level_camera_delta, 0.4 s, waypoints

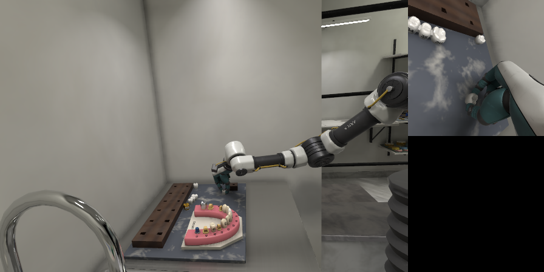R 47 454 1019, 13 99 11, -63 0 78, 8, tips 15 30 124, 16 61 125, 7 44 68, -10 40 59, -21 40 54. Base. Camera 486, -2 19 98, 100 9 0

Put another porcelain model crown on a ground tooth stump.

R498477498500485498492t502514496i502488496m500500496r500501497l500500498 B500500500
